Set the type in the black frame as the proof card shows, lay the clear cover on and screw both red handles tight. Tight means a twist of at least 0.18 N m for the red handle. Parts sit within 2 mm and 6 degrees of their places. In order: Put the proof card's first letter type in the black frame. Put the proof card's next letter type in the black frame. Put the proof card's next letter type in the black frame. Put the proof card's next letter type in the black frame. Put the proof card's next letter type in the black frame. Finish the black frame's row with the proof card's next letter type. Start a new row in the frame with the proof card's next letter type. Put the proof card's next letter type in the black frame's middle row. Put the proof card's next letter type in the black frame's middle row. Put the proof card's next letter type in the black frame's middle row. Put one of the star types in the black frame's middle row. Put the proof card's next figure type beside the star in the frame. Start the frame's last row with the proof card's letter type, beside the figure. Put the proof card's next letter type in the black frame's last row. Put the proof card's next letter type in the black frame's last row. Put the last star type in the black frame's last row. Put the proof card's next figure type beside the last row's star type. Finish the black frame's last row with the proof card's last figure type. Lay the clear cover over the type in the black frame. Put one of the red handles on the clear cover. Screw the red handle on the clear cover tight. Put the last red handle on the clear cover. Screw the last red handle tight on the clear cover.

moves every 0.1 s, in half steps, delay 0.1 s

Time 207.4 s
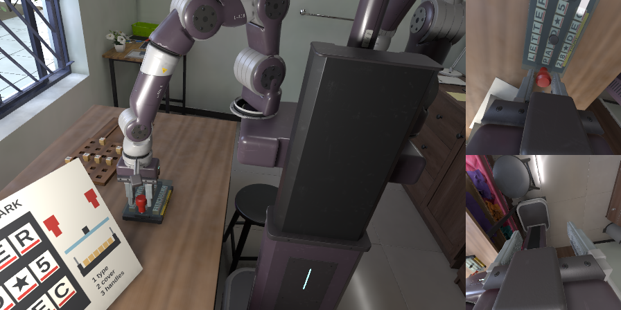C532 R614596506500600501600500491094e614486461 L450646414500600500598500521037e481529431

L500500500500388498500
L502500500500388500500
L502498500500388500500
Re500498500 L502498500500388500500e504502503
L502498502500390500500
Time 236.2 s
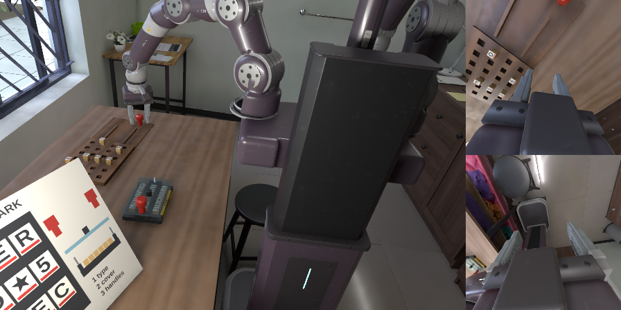C532 R614596506500600501600500491094e614485462 L426638516497600508593500536044e469533485

L475496607506476503500
L477504599504480503500
L482514586504484501500
L486526564506488501500
L490534541504492503500
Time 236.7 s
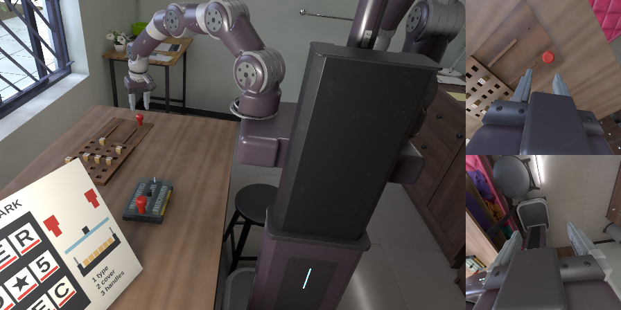C532 R614596506500600501600500491094e614485462 L419640544494599510584500554044e467547499

L494528519504496503500
L499516506
L500506500
hold
hold
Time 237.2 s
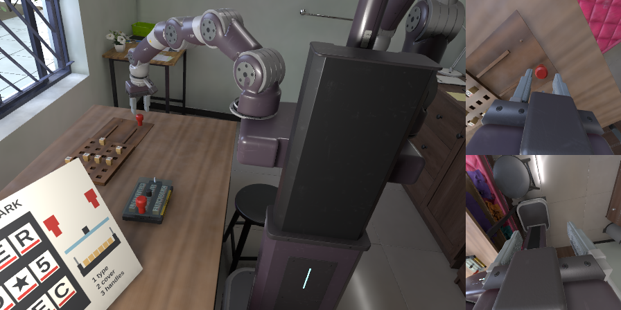C532 R614596506500600501600500491094e614485462 L417646550492599512582500558044e466555502

hold
L498508498
L496518497
L496524497
L498526498
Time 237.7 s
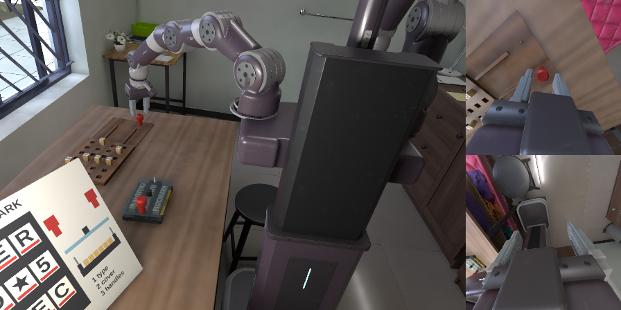C532 R614596506500600501600500491094e614485462 L417650550492599512582500558044e465559502

L500522498500498502500
L503518496
L502510498500500500500
L500504498
hold
